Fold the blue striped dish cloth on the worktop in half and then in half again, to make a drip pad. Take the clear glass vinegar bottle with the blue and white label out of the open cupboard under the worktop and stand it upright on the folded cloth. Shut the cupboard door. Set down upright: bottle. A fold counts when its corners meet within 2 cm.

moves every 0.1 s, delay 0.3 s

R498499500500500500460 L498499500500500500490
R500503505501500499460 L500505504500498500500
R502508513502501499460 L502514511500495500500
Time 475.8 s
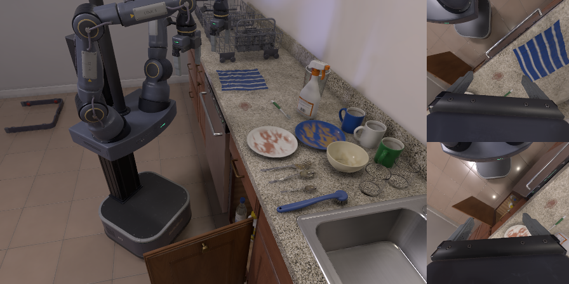C538 R473613501500600500553500585110e398567486 L504621579500600500553500585110e432569607

R506515525504501498500 L505525520500491500500
R509521536505501498500 L507535528500488500500
R510525542506501497463 L508541532500486500500
R511527544507502497500 L509543534500486499500
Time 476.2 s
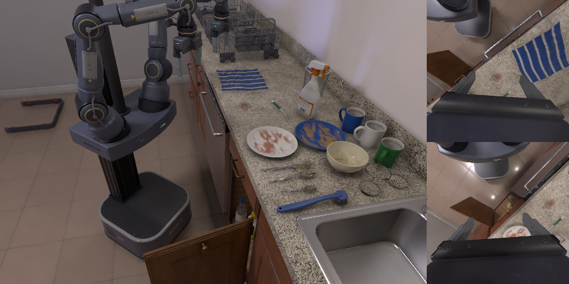C538 R475616506501600503553497584097e398567487 L506626583500600500547500588100e431569607

R511527544507502497500 L509544534500485499500
R511526544507502497500 L509543533501485499500
R511527545508502496500 L510544534501485500500
R511528544508502496500 L510544534500485500500
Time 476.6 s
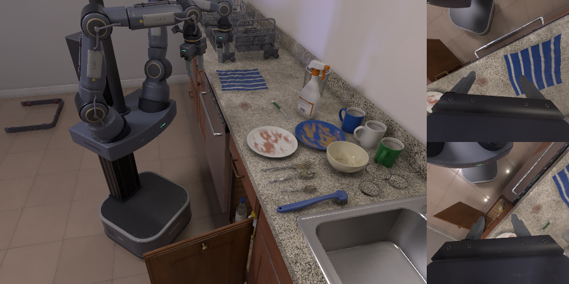C538 R480627524505599512555488583060e403568492 L510644597500600499528501596100e434568605

R510530543510502495500 L509543534500485499500
R509532541512503494500 L509543534501485499500
R506532536514503493500 L508541529501487499500
R504531531515503493500 L506540524500489500500
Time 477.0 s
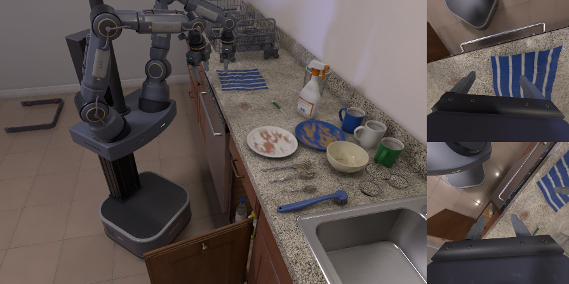C538 R485640543510597523557475579060e408570498 L514664611500600500506500600100e445569603

R503530525516504493500 L504536517500493500500
R502527520516504493500 L502529509500496499500
R500522514514503493500 L499518503
R499515509510503495500
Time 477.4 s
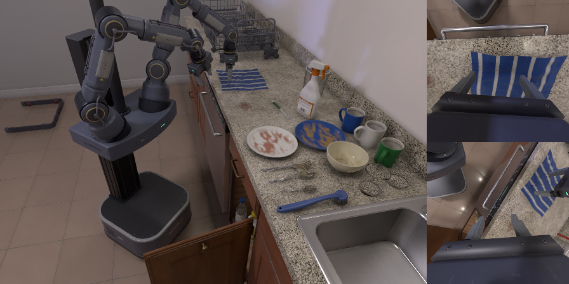C538 R488655558522587544557452567060e412572497 L518682622499600500489500599100e459573603

R499508504506502497500
hold
R498500500 L499499499
hold
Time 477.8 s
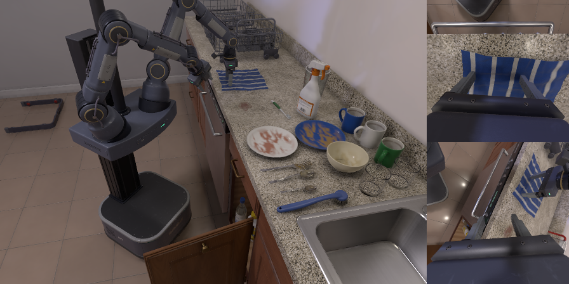C538 R488661561529579554556441558060e415574493 L518686623500600500488500599100e462575603

hold
hold
hold
R498498499 L498498499
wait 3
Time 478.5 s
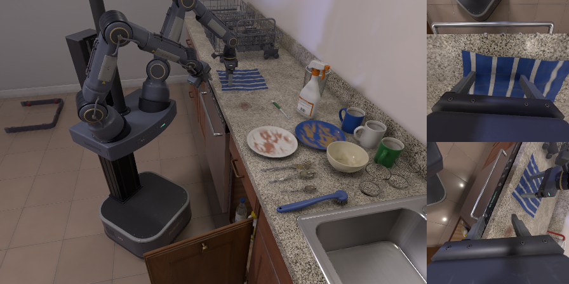C538 R488661561529579554556441558060e415574492 L518686623500600500488500599100e462575603

hold
L499502500
L498504500
L498505500
L499505500
L499505500
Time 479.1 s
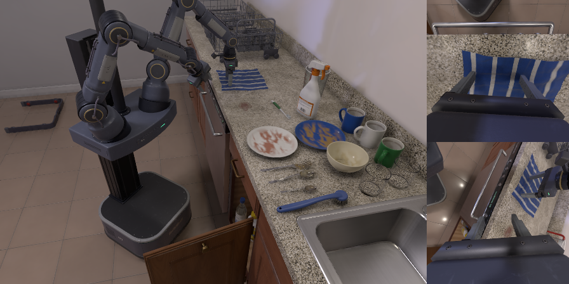C538 R488660561529579554556441558060e415574492 L518686623500600500488500599100e463575603

L499505499
L499505499
L499505500
L499505500
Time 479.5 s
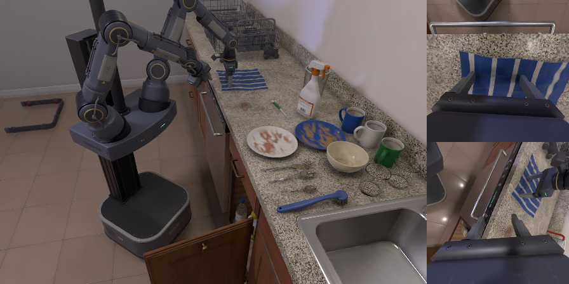C538 R488660561529579554556441558060e415574492 L518689623500600500488500599100e464576603

L499499500
hold
hold
L498499499
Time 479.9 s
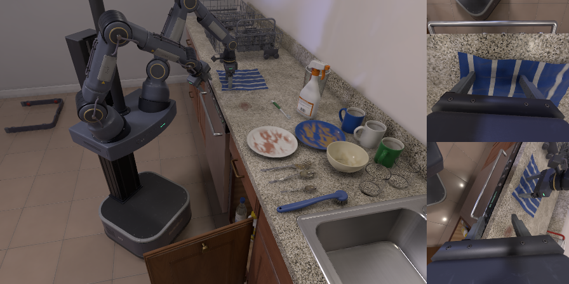C538 R488660561529579554556440558060e415574492 L518690623500600500488500599100e465576603

hold
hold
hold
L498500499
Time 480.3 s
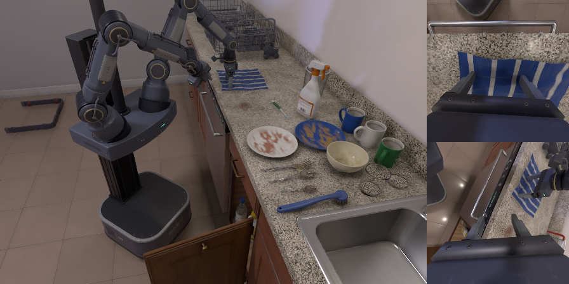C538 R488660561529579554556441558060e415574492 L518690623500600500488500599100e465576603

L496500496
L494500491500499500500
L491500485500498500500
L489500481500498500500
L488500478500497500500
L487500477500497500500
